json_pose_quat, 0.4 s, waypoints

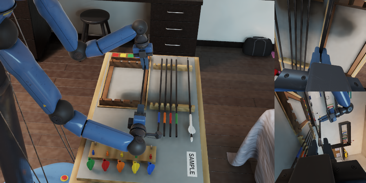R 548 -43 176, -1 100 0, 7 0 100, 19. L 545 302 174, 15 0 -99, -99 0 -15, 8. Base. Camera 626 -1285 1229, -6 79 -61, 100 9 1
{"right": {"position": [0.548, -0.043, 0.176], "rotation": [0.027, -0.020, -0.708, -0.706], "gripper": 0.019}, "left": {"position": [0.545, 0.302, 0.174], "rotation": [0.053, -0.705, 0.705, -0.051], "gripper": 0.008}, "base": [0.000, 0.000, 0.000]}

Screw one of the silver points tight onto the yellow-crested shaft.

{"right": {"rotation": [-0.106, 0.114, -0.698, -0.699]}, "left": {"rotation": [0.054, -0.704, 0.706, -0.051], "gripper": 0.000}}
